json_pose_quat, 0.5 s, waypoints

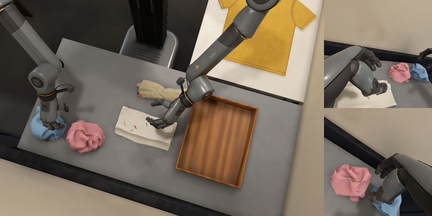R 691 -91 188, 0 9 -100, 100 0 0, 50, tips 17 13 124, 27 80 125, 6 80 125, -16 80 121. L 565 258 228, 9 -81 -57, -99 -10 0, 45, tips 17 -16 123, 26 -77 124, 6 -77 124, -15 -78 121. Base. Camera 721 349 1165, -19 -6 -98, -30 95 0
{"right": {"position": [0.691, -0.091, 0.188], "rotation": [0.030, -0.708, -0.705, -0.032], "gripper": 0.050, "thumb": [0.017, 0.013, 0.124], "index": [0.027, 0.080, 0.125], "middle": [0.006, 0.080, 0.125], "ring": [-0.016, 0.080, 0.121]}, "left": {"position": [0.565, 0.258, 0.228], "rotation": [0.308, 0.659, -0.594, 0.343], "gripper": 0.045, "thumb": [0.017, -0.016, 0.123], "index": [0.026, -0.077, 0.124], "middle": [0.006, -0.077, 0.124], "ring": [-0.015, -0.078, 0.121]}, "base": [0.000, 0.000, 0.000]}

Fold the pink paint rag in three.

{"right": {"position": [0.685, -0.034, 0.077], "rotation": [0.011, -0.607, -0.793, -0.060], "index": [0.027, 0.079, 0.125]}, "left": {"position": [0.564, 0.258, 0.228], "index": [0.027, -0.077, 0.124], "middle": [0.006, -0.078, 0.124], "ring": [-0.016, -0.078, 0.121]}}
